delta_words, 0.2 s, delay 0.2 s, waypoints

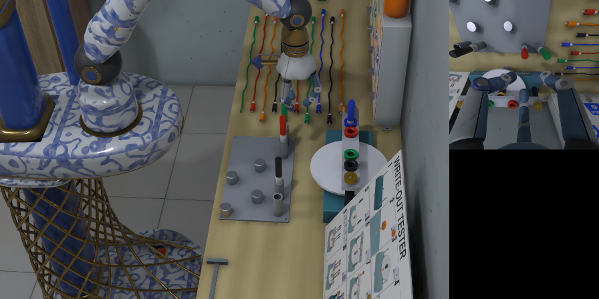R 93 1112 1349, 0 100 0, 59 0 81, 30, tips 0 -23 147, 20 12 147, -20 11 147. Base. Camera 1302, -5 68 73, 100 7 0

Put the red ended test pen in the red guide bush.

R left 28 down 16 away 4 tipaway 1 tipleft 1t500500500i500500500m500500500 B500500500
